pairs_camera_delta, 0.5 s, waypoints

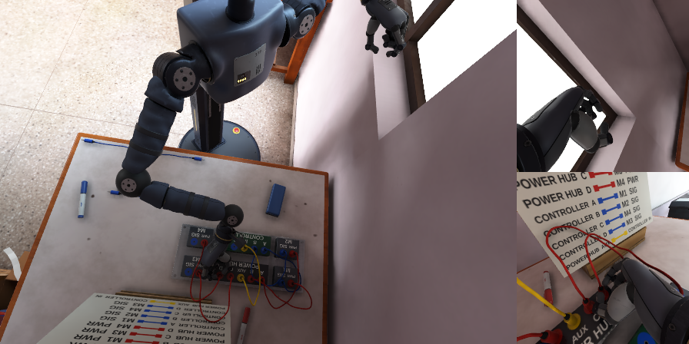R -130 349 915, 20 85 48, -88 37 -29, 8, tips 19 30 107, 18 62 108, 7 45 62, -10 43 55, -22 42 50. L 328 -308 722, 17 68 71, -62 -49 62, 12, tips 17 -28 106, 17 -66 108, 6 -43 74, -10 -40 66, -21 -39 60. Base. Camera 1044, 16 -35 -92

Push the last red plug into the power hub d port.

R: position x=-1 y=-80 z=-69 rotation rx=+1.0 ry=+0.3 rz=-8.0 grip=+4 thumb thumb_x=-2 thumb_y=-3 thumb_z=+0 index index_x=-1 index_y=+5 index_z=+0 middle middle_x=+0 middle_y=-2 middle_z=+11 ring ring_x=+0 ring_y=-2 ring_z=+8 little little_x=+1 little_y=-2 little_z=+9 | L: position x=+0 y=-1 z=+0 rotation rx=-0.1 ry=+0.0 rz=+0.0 grip=+1 thumb thumb_x=+0 thumb_y=+0 thumb_z=+0 index index_x=+0 index_y=+0 index_z=+0 middle middle_x=+0 middle_y=+0 middle_z=+0 ring ring_x=+0 ring_y=+0 ring_z=+0 little little_x=+0 little_y=+0 little_z=+1 | base forward=+0 left=+0 turn_left=+0.0
